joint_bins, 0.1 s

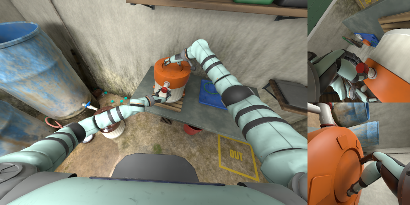R joints 66 23 -29 49 93 -69 -60, 678 -96 1102, 54 1 -84, 6 100 5, 81, tips 5 -9 103, 15 89 104, 5 86 106. L joints 36 28 -54 99 12 -18 -60, 503 -41 1044, 96 -29 1, 28 93 25, 29, tips 14 -18 105, 20 -60 105, 4 -60 105. Torso joints 373. Base. Camera 73 3 1496, 60 3 -80, 4 -100 0

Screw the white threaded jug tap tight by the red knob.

128 128 128 128 128 128 128 254 128 128 128 128 128 128 128 128 128 144 130 115 133 139 92 123 46 127 130 129 128 127 129 128 127 128 128 128 128 128
